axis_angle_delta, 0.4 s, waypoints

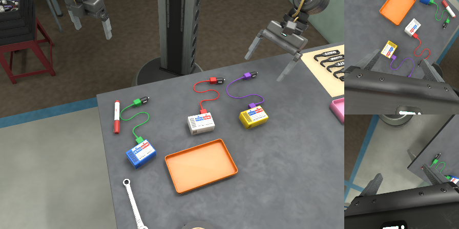R 526 -40 219, 0 0 -100, 0 100 0, 110. L 440 516 203, 45 -23 -86, -41 -91 3, 110. Camera 1057 488 764, -51 -23 -83, -41 91 0

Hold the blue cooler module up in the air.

right position: 0.0 0.0 0.0
left position: 5.6 -7.9 -2.6; rotation: 0.05 -0.70 -0.71 22.3
